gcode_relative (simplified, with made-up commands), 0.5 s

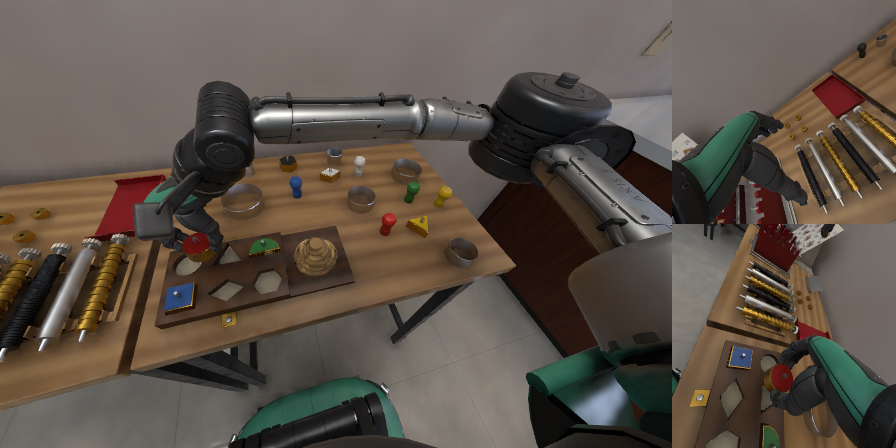R 420 120 87, -1 0 -100, 38 92 0, 39, tips 15 20 124, 24 74 125, 6 75 125, -10 42 56, -22 42 51. L 417 473 228, 0 0 -100, -100 0 0, 96, tips 15 12 123, 21 -106 124, 4 -106 125, -13 -107 122, -28 -104 102. Base. Camera 172 -23 395, 60 -21 -77, -26 -96 6

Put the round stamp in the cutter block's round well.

T1 G91 G1 X8.7 Y36.3 Z-27.5 A0.1 B-0.3 C-5.6 S24.7
T1 M100 (thumb) 1.3 0.1 0.7
T1 M100 (ring) 0.4 1.1 -1.3
